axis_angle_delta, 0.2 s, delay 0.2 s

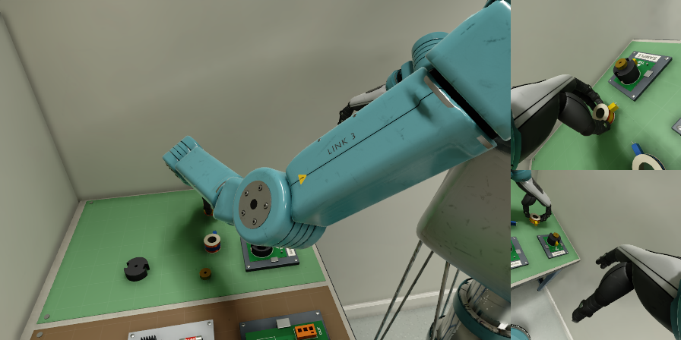R 346 27 1081, 0 0 -100, 100 0 0, 96, tips 15 -12 123, 21 106 124, 4 106 125. L 537 313 908, 0 0 -100, -82 57 0, 31, tips 15 -19 125, 24 -66 125, 6 -66 125. Base. Camera -52 565 1434, 69 -45 -56, -56 -83 -1

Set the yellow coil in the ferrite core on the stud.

right position: 0.0 0.0 0.0
left position: -5.5 -1.4 4.4; rotation: 0.05 -0.04 1.00 4.0; gripper: 1.6; thumb: 0.2 -1.6 -0.4; index: -0.1 0.8 -0.2; middle: 0.0 0.6 -0.2
base: 0.0 0.0 0.0
